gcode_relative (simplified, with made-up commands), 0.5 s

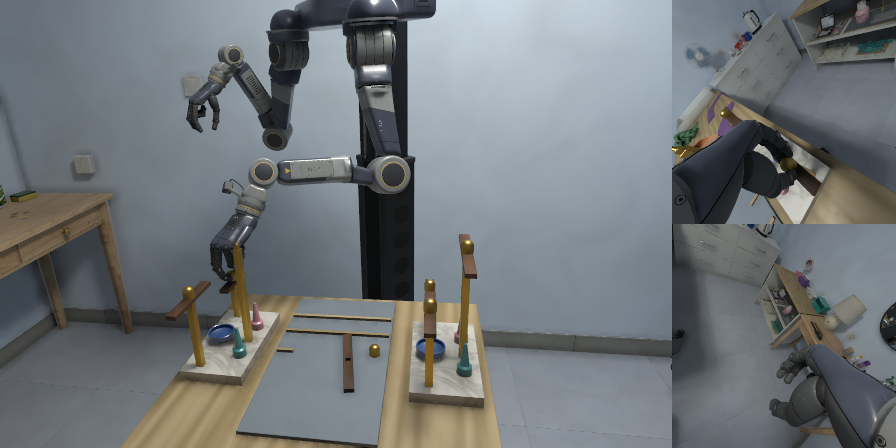R 331 -330 393, 0 0 -100, 100 0 0, 30, tips 15 24 125, 24 70 126, 7 69 125, -10 40 66, -21 39 59. L 486 200 134, -1 -1 -100, -95 -32 1, 15, tips 16 -32 124, 24 -62 125, 6 -62 125, -9 -40 58, -21 -40 53. Base. Camera 803 1185 605, -49 -80 -34, -84 54 -5

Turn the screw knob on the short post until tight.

T1 G91 G1 X0.4 Y0.7 Z0.1 A0.0 B0.0 C0.0 S30.4
T2 G91 G1 X-0.6 Y0.2 Z-0.6 A0.0 B0.1 C-49.9 S0.6
T2 M100 (thumb) -1.0 -0.5 -0.2
T2 M100 (ring) -0.4 -0.8 -1.0
T2 M100 (little) -0.3 -1.0 -1.5
